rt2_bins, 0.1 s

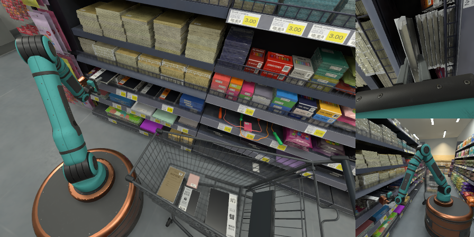R 675 511 622, 99 13 0, 0 -1 -100, 14. Base. Camera -10 -597 1497, 57 29 -76, 50 -87 4

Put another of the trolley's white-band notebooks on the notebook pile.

0 141 130 128 128 128 128 254 128 128 128
